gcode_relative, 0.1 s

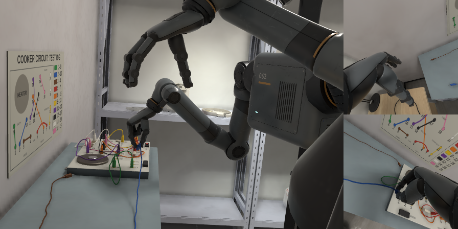R 416 -364 139, -6 9 -99, 91 -40 -9, 0, tips 15 37 123, 24 56 126, 6 45 63, -14 43 56. L 547 184 416, 0 0 -100, -100 0 0, 96, tips 17 13 122, 29 -106 123, 6 -107 125, -18 -107 121. Base. Camera 769 811 468, -37 -91 -17, -93 36 8

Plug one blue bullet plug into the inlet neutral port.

T1 G91 G1 X-2.3 Y-21.3 Z0.2 A5.6 B-1.4 C1.5 S0.0
